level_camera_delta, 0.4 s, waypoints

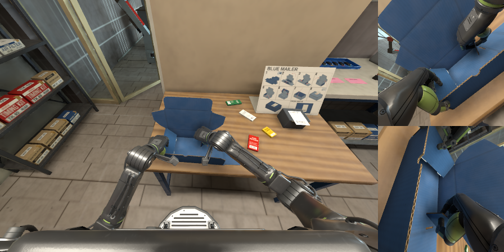R 79 586 388, 25 89 37, -82 -1 58, 0, tips 17 37 105, 19 51 108, 6 45 62, -11 43 56, -22 42 51. L -116 548 306, 1 99 15, -19 15 -97, 27, tips 15 -18 125, 16 -75 126, 6 -44 71, -10 -40 63, -21 -39 57. Base. Head 0 50. Camera 624, 0 77 64, 100 0 0

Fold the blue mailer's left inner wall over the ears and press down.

R500509498498500500500t505520487i504482486m500500501r500500500l501499500 L497513502482499503499t500499500i499500500m500500501r500500501l500500500 B500500500
